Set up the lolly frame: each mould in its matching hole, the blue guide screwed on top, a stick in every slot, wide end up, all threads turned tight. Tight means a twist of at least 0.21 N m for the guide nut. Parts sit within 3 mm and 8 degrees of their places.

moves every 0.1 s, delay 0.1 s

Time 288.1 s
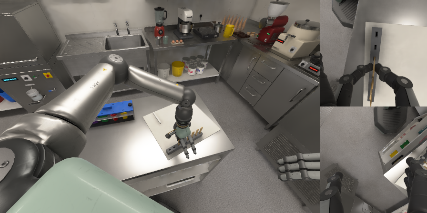C547 R603595273500600501410500543126t500425645i523574647m500574647r477574647e624499203 L528664338504600494450507587000t500510645i523401632m500494646r477402632e460558346 E525547

L499491499i500506505r500506505
L499483500i500507505r500507505
L498476500t500492497i500507505r500507504
L497471500i500505503r500507504
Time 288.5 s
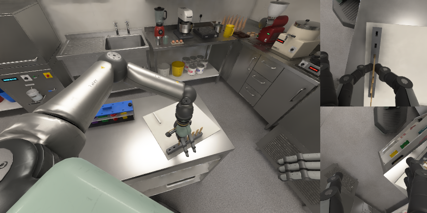C547 R603595273500600501410500543126t500425645i523574647m500574647r477574647e623499203 L528659338504600494451507587000t500509644i523408638m500494646r477409638e459556347 E525547

L494465502i500505503r500507504e493478500
L489461504500501500500r500507504e488474500
L477463510i500504502r500507504e478470499
L466468516500502500500e470468497
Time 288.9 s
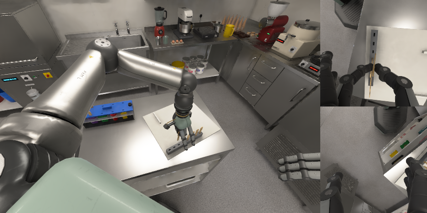C547 R603595273500600501410500543126t500425645i523574647m500574647r477574647e623499203 L525643340504600494451507587000t500509645i523414641m500494646r477417643e454547347 E525547

L454476522499503500500i500504502r500504502e458479496
L446483527499504500500i500504502e452488494
L442491529500504500500e451495492
L442496529500504500500e454498490
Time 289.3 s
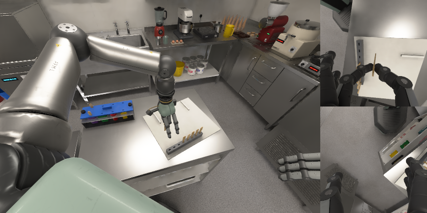C547 R604595273500600501410500543126t500425645i523574647m500574647r477574647e624499203 L502633352504600494456507590000t500509645i523419644m500494646r477421645e431536344 E525547

L442499529500503501500i500502501r500501500e456499488
L442500529500503501500
L442499529500504501500
L442499529500504500500
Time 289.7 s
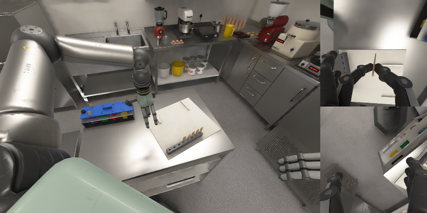C547 R604595273500600501410500543126t500425645i523574647m500574647r477574647e624499203 L479633364503600493460507592000t500509645i523420644m500494646r477422645e416536339 E525547

L442499529500504500500e474502487
L442500529500504500500e478502488
L443499529500503501500e484503491
L442500529500503501500e490502494
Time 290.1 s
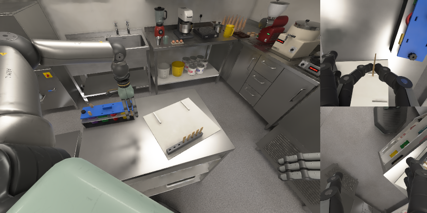C547 R604595273500600501410500543126t500425645i523574647m500574647r477574647e624499203 L454634377503600493466508594000t500509645i523420645m500494646r477422645e403538333 E525547

L444499529501504500500e492502495
L443499530501504500500e496504498
L442499529500504501500
L443499529500504501500
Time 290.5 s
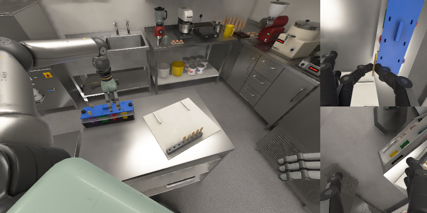C547 R604595273501600501410500543126t500425645i523574647m500574647r477574647e624499203 L425634392503600492472508596000t500509645i523420645m500494646r477422645e399540331 E525547

L447500528501504500500
L451502526501503501500
L459506521501502501500
L470509516501502501500
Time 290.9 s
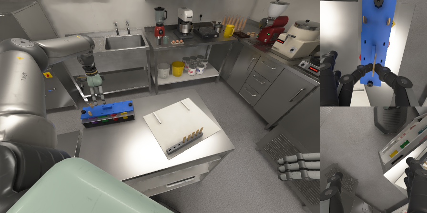C547 R604595273501600501410500543126t500425645i523574647m500574647r477574647e624499203 L405635402502600492476508597000t500509645i523420645m500494646r477422645e406542335 E525547

L482511508
L493510503
L498506499
hold
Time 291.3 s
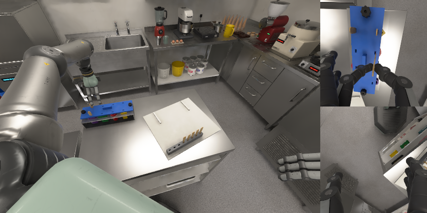C547 R604595273501600501410500543126t500425645i523574647m500574647r477574647e624499203 L398640406502600493477508597000t500509645i523420645m500494646r477422645e414548339 E525547

hold
hold
hold
hold
L502499498
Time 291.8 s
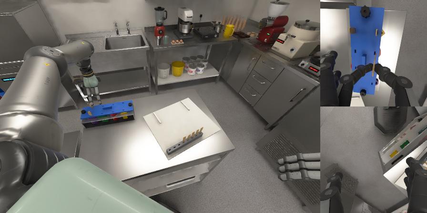C547 R604595273501600501410500543126t500425645i523574647m500574647r477574647e624499203 L398640406501600493477507597000t500509645i523420645m500494646r477422645e414549340 E525547

L503498497
hold
hold
hold
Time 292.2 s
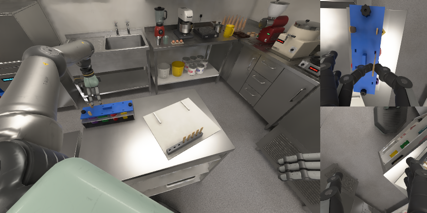C547 R604595273501600501410500543126t500425645i523574647m500574647r477574647e624499203 L398640406501600493477507597000t500509645i523420645m500494646r477422645e413548340 E525547

L500503497
L500507497499501499500
L500507497
L501506498
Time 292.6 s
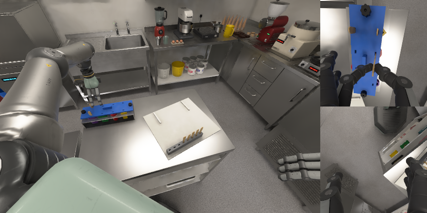C547 R604595273501600501410500543126t500425645i523574647m500574647r477574647e624499203 L398642406502600492478508597000t500509645i523420645m500494646r477422645e415551340 E525547

L500505497
L501506497
L501511498
L501517498
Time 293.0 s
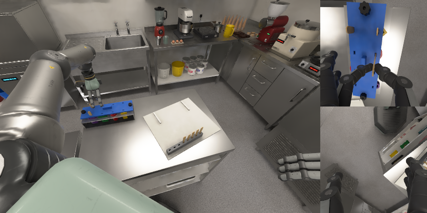C547 R604595273501600501410500543126t500425645i523574647m500574647r477574647e624499203 L398645406502600492478508597000t500509645i523420645m500494646r477422645e415552340 E525547

L501523498
L500525498
L500520498
L500512498
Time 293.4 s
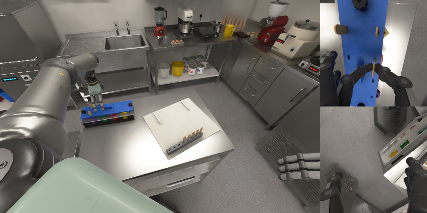C547 R604595273501600501410500543126t500425645i523574647m500574647r477574647e624499203 L398656405502600492478509597000t500509645i523420645m500494646r477422645e417559341 E525547

L500505498
L501500498
hold
hold
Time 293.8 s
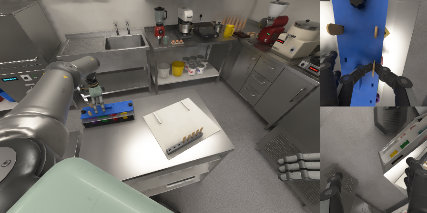C547 R604595273501600501410500543126t500425645i523574647m500574647r477574647e624499203 L399658406502600492478508597000t500509645i523420645m500494646r477422645e418561341 E525547

hold
hold
hold
L499498497
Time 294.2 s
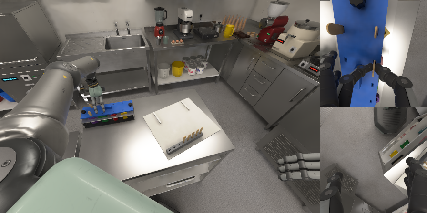C547 R604595273501600501410500543126t500425645i523574647m500574647r477574647e624499203 L399658406502600492478508597000t500509645i523420645m500494646r477422645e418561341 E525547

hold
hold
hold
Lt500496498m500506497
Lt500501500m500501500
